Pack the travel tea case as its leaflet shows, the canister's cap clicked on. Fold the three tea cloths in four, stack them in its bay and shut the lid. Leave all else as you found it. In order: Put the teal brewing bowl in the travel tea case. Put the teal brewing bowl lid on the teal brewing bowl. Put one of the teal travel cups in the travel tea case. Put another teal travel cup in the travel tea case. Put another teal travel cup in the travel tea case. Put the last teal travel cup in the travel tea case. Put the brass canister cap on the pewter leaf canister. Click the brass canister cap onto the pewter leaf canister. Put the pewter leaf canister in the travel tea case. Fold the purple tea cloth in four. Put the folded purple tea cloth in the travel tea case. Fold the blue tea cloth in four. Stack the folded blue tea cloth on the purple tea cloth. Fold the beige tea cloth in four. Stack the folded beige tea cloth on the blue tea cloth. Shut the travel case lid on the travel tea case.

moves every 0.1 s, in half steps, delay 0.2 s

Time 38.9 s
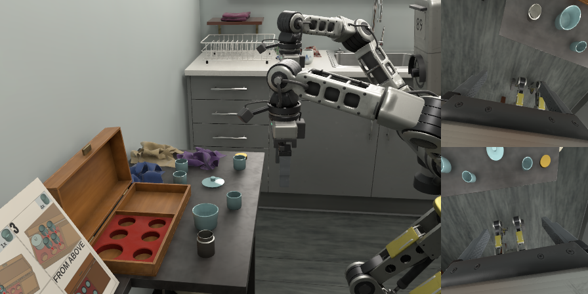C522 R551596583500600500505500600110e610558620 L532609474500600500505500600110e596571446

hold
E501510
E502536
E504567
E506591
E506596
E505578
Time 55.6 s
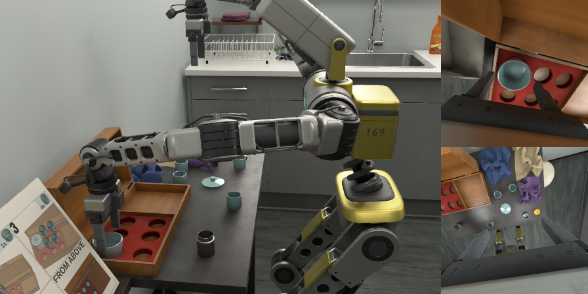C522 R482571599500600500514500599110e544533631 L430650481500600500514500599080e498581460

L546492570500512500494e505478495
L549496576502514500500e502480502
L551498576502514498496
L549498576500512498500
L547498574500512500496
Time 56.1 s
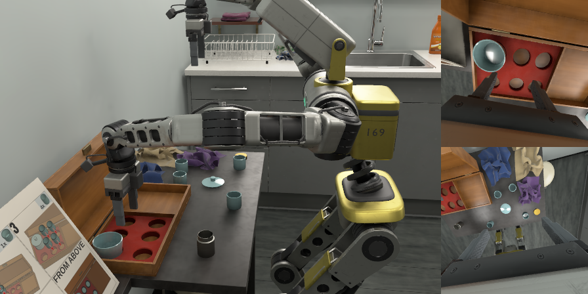C522 R482571599500600500514500599110e544533631 L440647496499600500523500597071e500576459

L547498574500514500500
L548498572500512500496e493488523
L549500574502512500500e492486529
L549500576502512500497e491488534
L549502578500512498500e488492542
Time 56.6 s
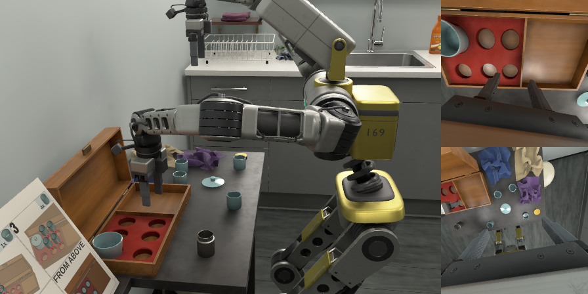C522 R482571599500600500514500599110e544533631 L453646516500600499535501594059e499573464

L547504578500512500497e486496546
L547506576500512500500e489496548
L545506575500512500496e489496552
L545504575502510500500e491498552
L545506575502510500497e492502556
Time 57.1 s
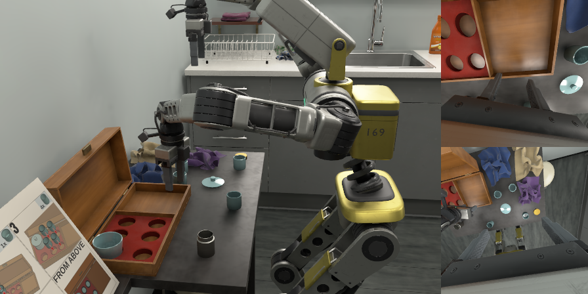C522 R482571599500600500514500599110e544533631 L467647539500600499546501589049e495570478

L547506576500512498500e494502561
L547506578500512500497e497500567
L547506578500510500500e499504569
L545506577502510500497e503504564
L542510571502510500500
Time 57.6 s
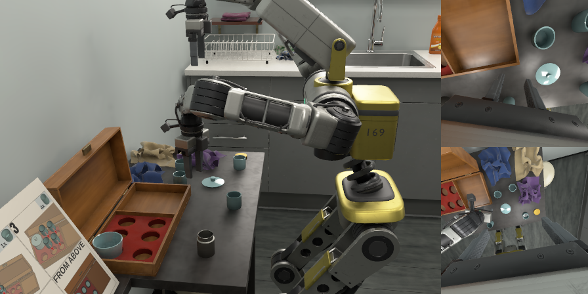C522 R482571599500600500514500599110e544533631 L480648560500600500555501583043e494571496

L537514562500508500500
L528524545500506500500
L518534530
L510532517
L505522509
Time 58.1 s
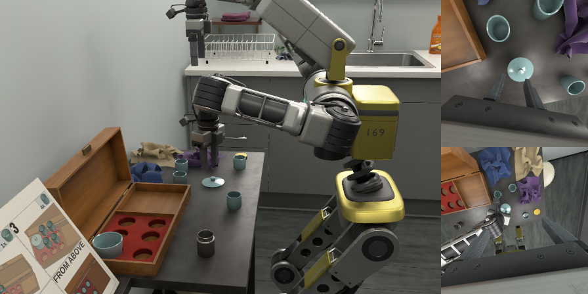C522 R482571599500600500514500599110e544533631 L490653576500600500561500579040e495575509

L503510504
hold
L500500500
hold
L500502500
L500506500
L500514500500502500495
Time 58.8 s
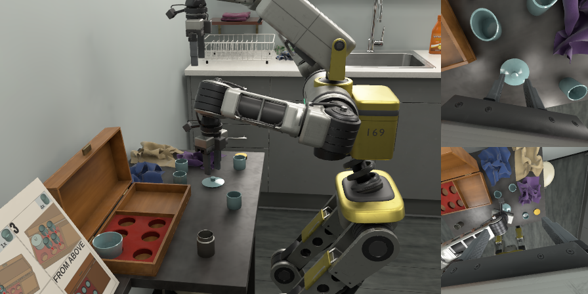C522 R482571599500600500514500599110e544533631 L491657578500600500561500579040e495577511

L502526500
L502532498500500500495
L500528498
L500520500e501506506
L500512500
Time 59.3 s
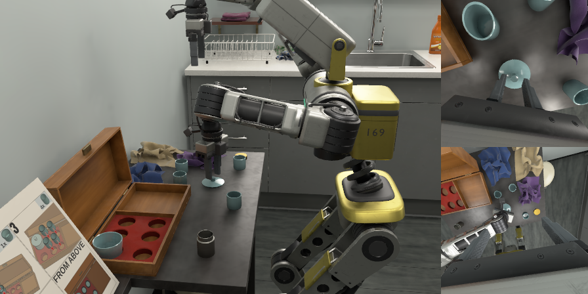C522 R482571599500600500514500599110e544533631 L491663578500600500562500579034e494580512

hold
hold
L500498500500500500495
hold
hold
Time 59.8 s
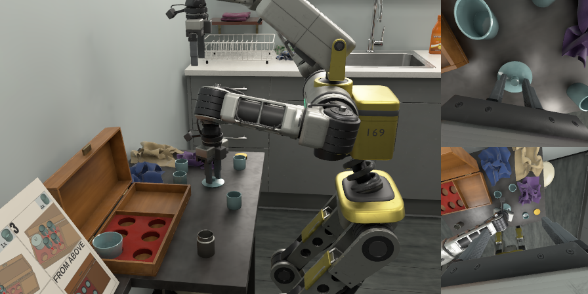C522 R482571599500600500514500599110e544533631 L491665578500600500561500579034e494581512

L500500500500500500495
hold
L500500500500500500495
hold
L500500500500500500495
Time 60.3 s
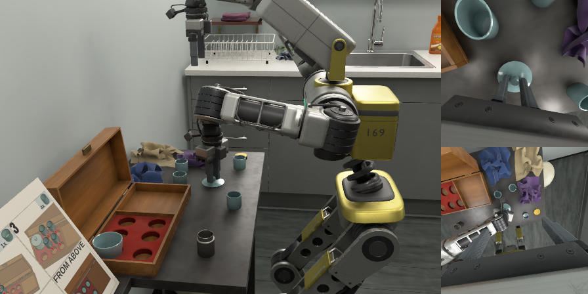C522 R482571599500600500514500599110e544533631 L491665578500600500561500579024e494580512

hold
L500500500500500500495
hold
L500500500500500500495
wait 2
L500492502
L500482502
L500464500
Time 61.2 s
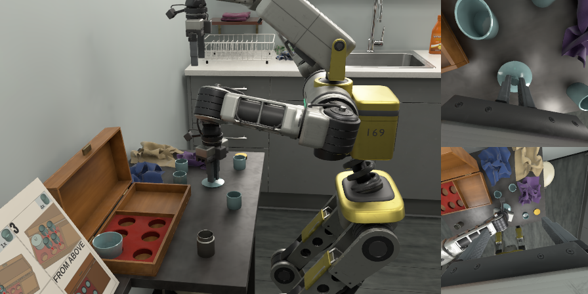C522 R482571599500600500514500599110e544533631 L491664578500600500561500579016e495580512

L500450498
L497444492500498500500
L490448483
L479462467500494500500e499472466
L469476448500492500500e495478452
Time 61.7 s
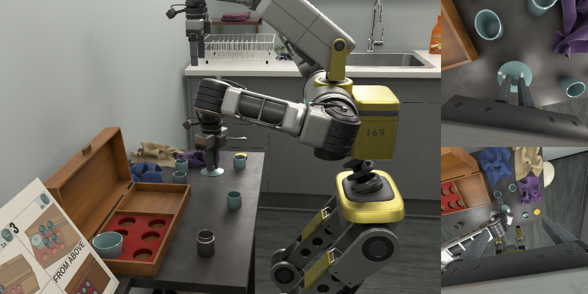C522 R482571599500600500514500599110e544533631 L491653577500600500561500579016e495575510

L459486435500490500500e494486440
L456492427500488500500e495492436
L455494425500488500500e499494434
L455492425498490500500e501496437
L453492426498488498500e504498441
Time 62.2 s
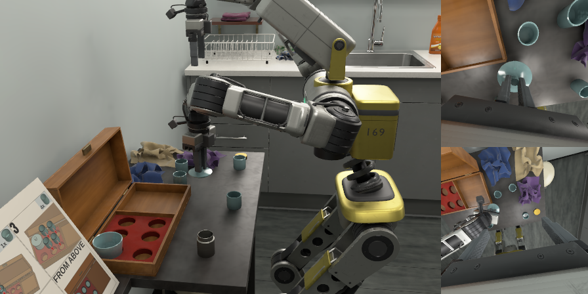C522 R482571599500600500514500599110e544533631 L479648559500600501553500585016e494570492

L453494426500488500500e506500441
L455494425500488500500e508498442
L455492425500488500500
L454492428500488500500
L454494428498490500500
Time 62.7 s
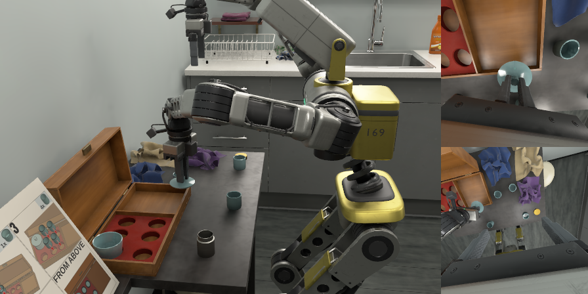C522 R482571599500600500513500599110e544533631 L468646541500600500544500590016e495570479

L454494428498490500500
L455494425500488500500
L453496426500488500500e511504466
L452498428500488500500e511502474
L452498430500488500500
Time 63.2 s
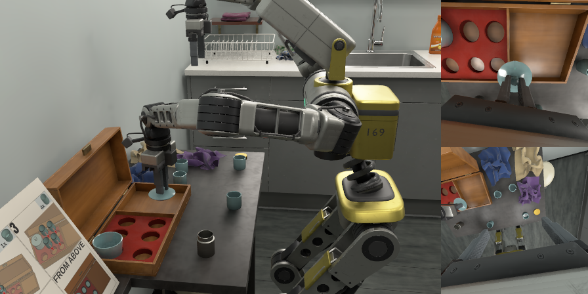C522 R482571599500600500514500599110e544533631 L456644521500600500534499594016e498572466

L452498428498488500500
L451498426498488502500
L452498428500488502500
L454500428500488500500
L454500430500490500500e494510503
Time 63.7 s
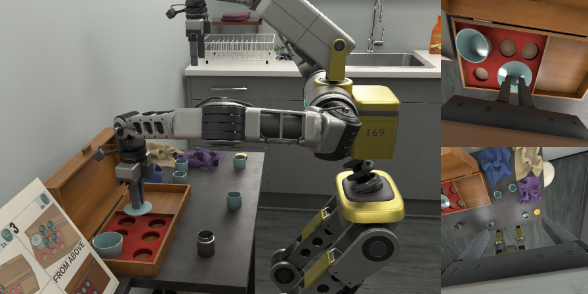C522 R482571599500600500514500599110e544533631 L443644501500600500523500597016e500574460

L456500433498490500500
L459502441498492502500
L470510456500494502500
L480516471
L488514484
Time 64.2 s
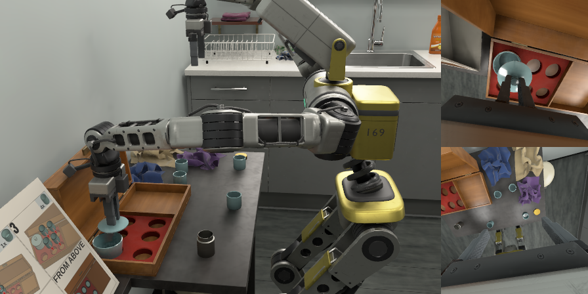C522 R482571599500600500514500599110e544533631 L431645482500600500514500599016e499579460

L493508491
L497504496
hold
L500500500
hold
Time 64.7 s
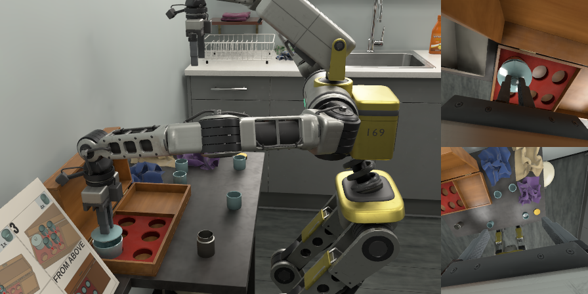C522 R482571599500600500514500599110e544533631 L429647480500600500514500599016e498581461

hold
L500502500
L500508500
L500514500
L500518500
L500516500
L500510500
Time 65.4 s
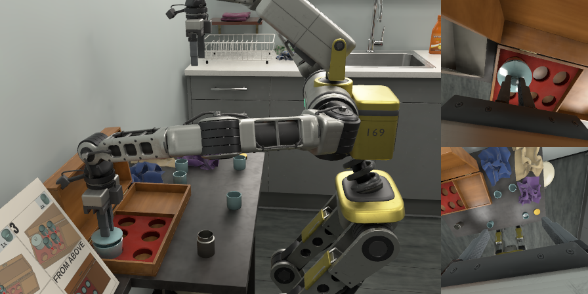C522 R482571599500600500514500599110e544533631 L429650480500600500514500599016e498582461

L500506500
L500502500
hold
hold
L500500500500500500516
hold
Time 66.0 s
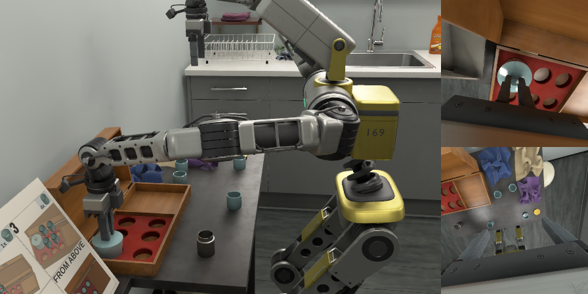C522 R482571599500600500514500599110e544533631 L429652480500600500514500599016e498584461

hold
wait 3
L500490500
L502482502500500500503
L509472507500502500500
L520466513500506498505e511470488
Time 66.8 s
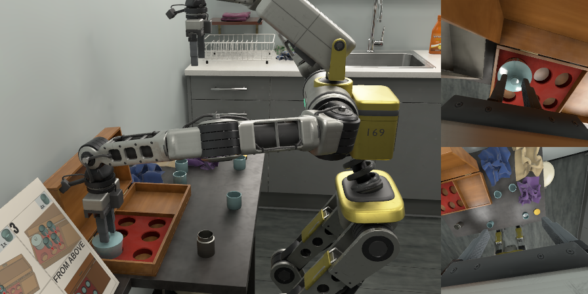C522 R482571599500600500514500599110e544533631 L429651480500600500514500599032e498583461

L538472527500512500500
L554484541500516500504
L563494548500518500500
L568496551500520500504
L570498553500522498500
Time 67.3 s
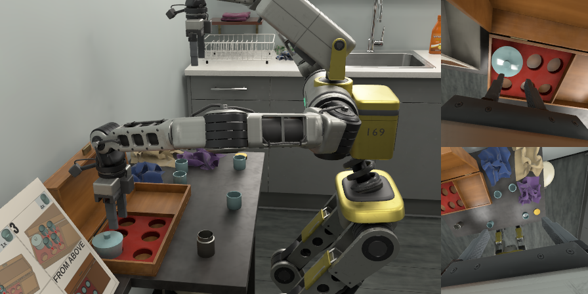C522 R482571599500600500514500599110e544533631 L438644487500600500523500597043e503576454

L570498553500522498504e514480488
L570498551500522500500
L572498553500520500504
L572498553502520498500
L572500555502522498500
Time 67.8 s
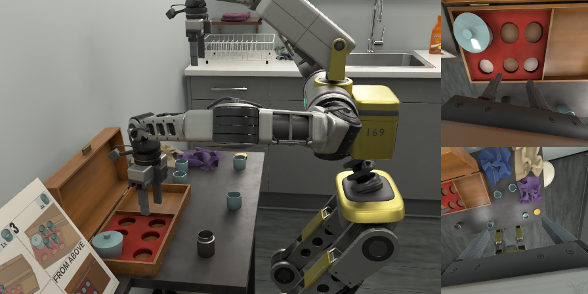C522 R482571599500600500514500599110e544533631 L457644501499600500543501590055e506571450

L570502555500522498500
L568504555500520500504
L568504553500520500500e491486521
L570504553500520498500e489484526
L568504553500520498500e486488530
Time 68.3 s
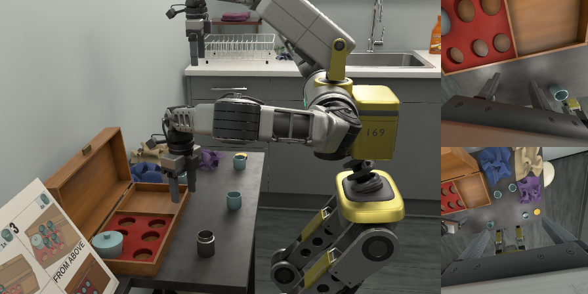C522 R482571599500600500514500599110e544533631 L475644514499600500558501582059e506570452

L568504555502520500504e485490534
L568504555502518500500e483490541
L566506551500518500500e482490547
L561510548500518498500e481494551
L557514545500516498500
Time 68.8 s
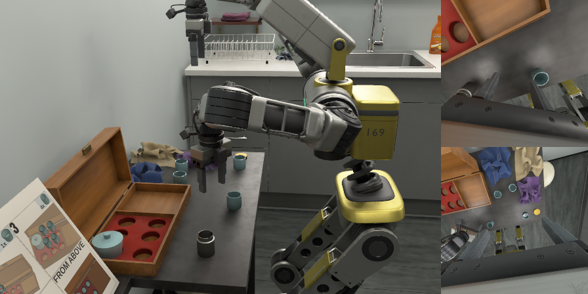C522 R482571599500600500514500599110e544533631 L493645529500600500572500569063e502566461

L543524532502510500500
L527534522502504500503
L514530512
L507522505
L502510502
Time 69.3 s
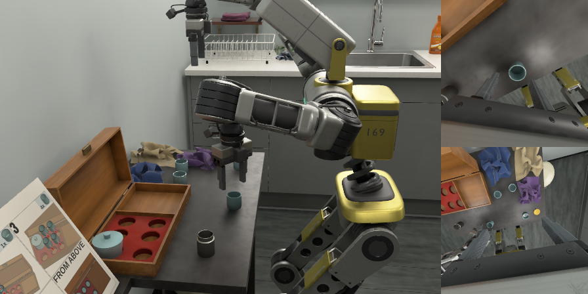C522 R482571599500600500514500599110e544533631 L506650539500600500579500561066e497567474

L500502500500502500500
L500500500
L500500500
L500502500500500500497
L500508500
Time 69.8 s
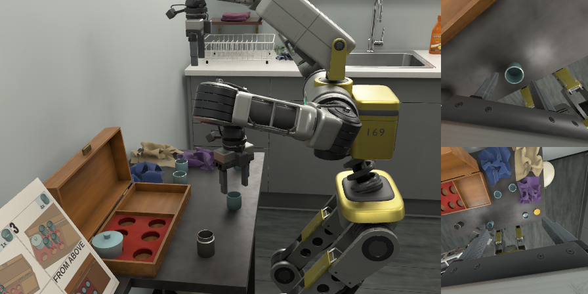C522 R482571599500600500514500599110e544533631 L507653540500600500580500560066e496569475

L500516500
L500528500
L498538500500500500497
L500534500
L500524500
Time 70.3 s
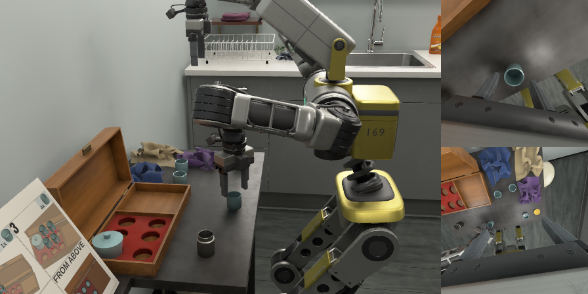C522 R482571599500600500514500599110e544533631 L507657540500600500580500560063e495571476

L500512500e499500506
hold
hold
L500500500500500500495
hold
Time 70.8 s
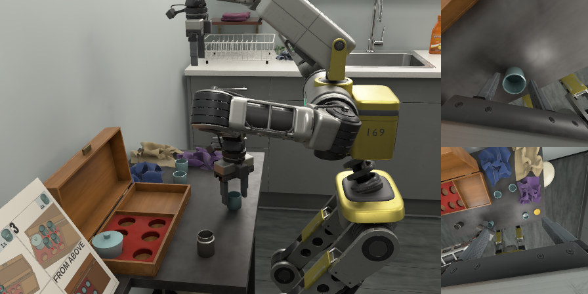C522 R482571599500600500514500599110e544533631 L507662540500600500580500560060e494573478

hold
L500500500500500500495
hold
L500500500500500500495
hold
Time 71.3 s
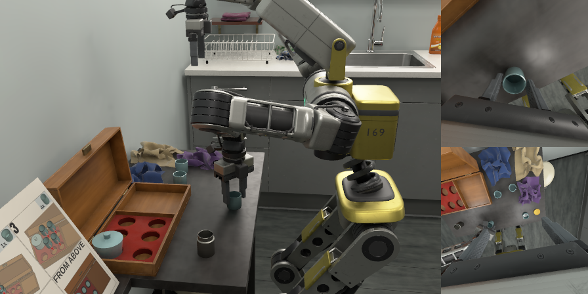C522 R482571599500600500514500599110e544533631 L507662540500600500580500560050e494573478

L500500500500500500495
hold
L502500500500500500495
hold
L500500500500500500495
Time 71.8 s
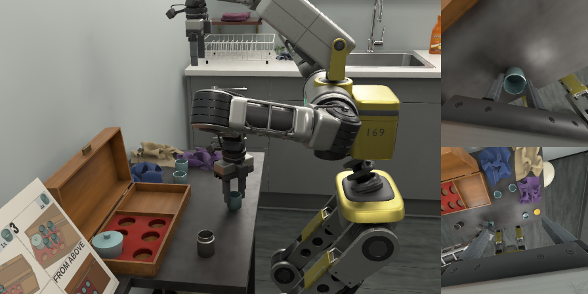C522 R482571599500600500514500599110e544533631 L507662540500600500580500560043e494573478

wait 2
L500492500
L500482500
L500464500
L498452498
L487452494500504500500
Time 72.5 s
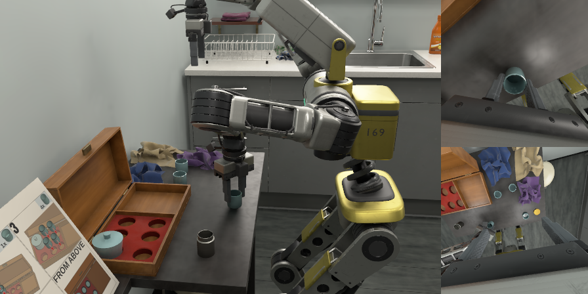C522 R482571599500600500514500599110e544533631 L507661540500600500580500560042e495572477

L472458486500508500500
L452472476500514500500
L437484466500518500500
L428492462500520500500
L426496462500522500500e511506466
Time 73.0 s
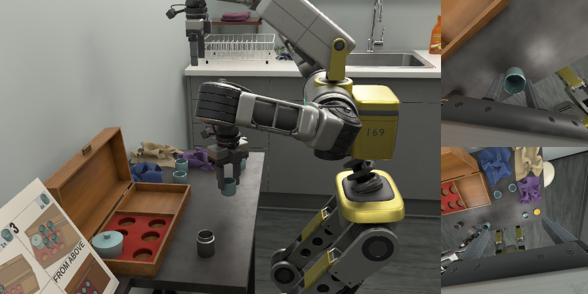C522 R482571599500600500514500599110e544533631 L500649536500600500585500553042e499568467

L424496460498522500500
L424494460498522500500
L426496460500522500500
L426496462500524502500
L426498462500524502500
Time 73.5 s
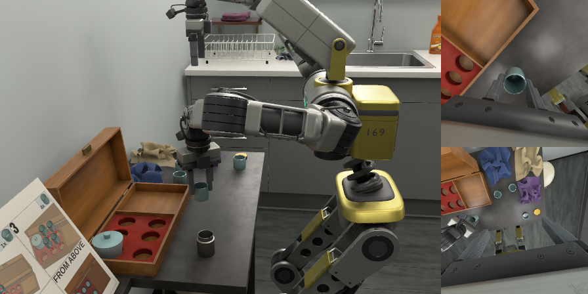C522 R482571599500600500514500599110e544533631 L479648525501600500593499536042e501572459

L424498460500524502500e499508496
L423500458500524500500
L424500460498526500500
L426502460498526502500
L428502460500524502500
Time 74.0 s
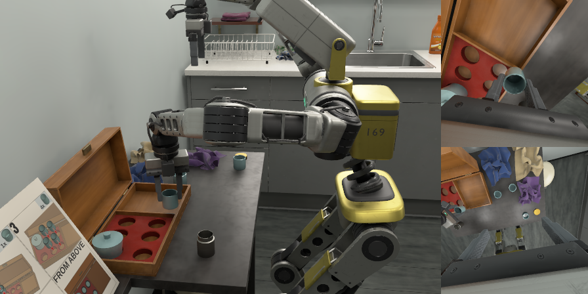C522 R482571599500600500514500599110e544533631 L459647514501600500599499514042e500575459

L428502460500524500500
L428502462500524500500
L435508467500520502500
L446514471500514502500e488514528
L463520479498508502500
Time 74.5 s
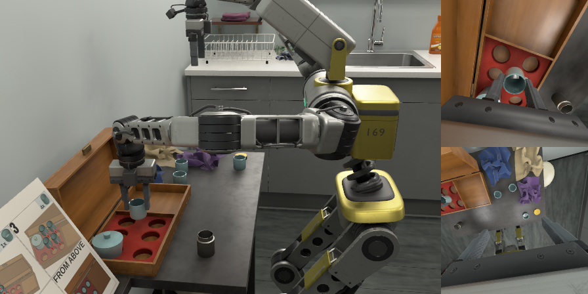C522 R482571599500600500514500599110e544533631 L441648504501600500600499493042e498580462

L476522489
L485520492
L489512495
hold
L500502500
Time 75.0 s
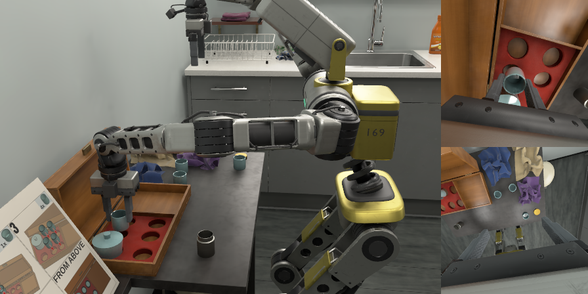C522 R482571599500600500514500599110e544533631 L431653499500600500599500486042e495584468

hold
hold
L498504498
L495508497
L495514497
L498520498
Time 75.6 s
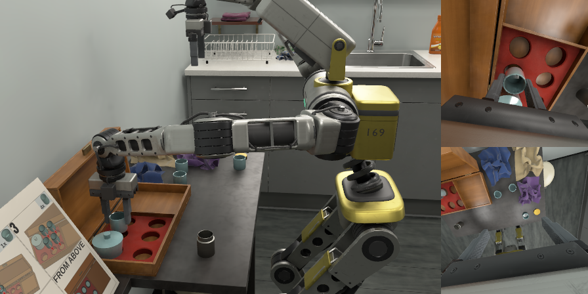C522 R482571599500600500514500599110e544533631 L431654499500600500599500487042e495585469

L500522500
L500522500
L500516500
L500512500
hold
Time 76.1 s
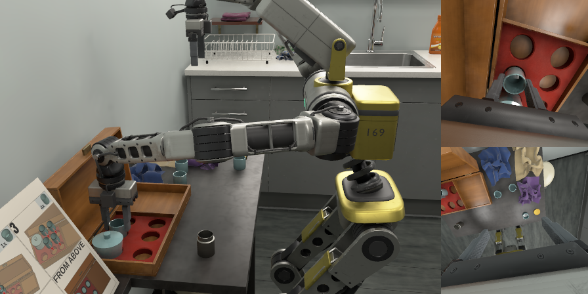C522 R482571599500600500514500599110e544533631 L430659498500600500599500487042e494588469

L500502500
hold
hold
L500502500500500500511
hold
hold
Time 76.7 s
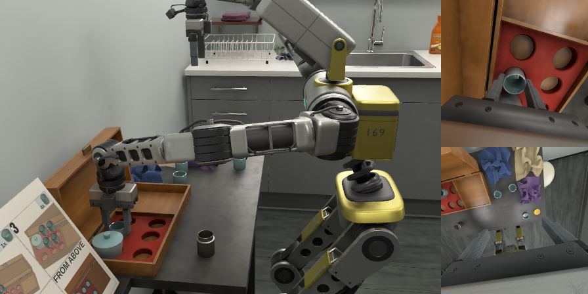C522 R482571599500600500514500599110e544533631 L430661498500600500599500487042e494589469

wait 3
L498490500
L500480500
L501466504
L505456509500498500503
L512458527500492500500
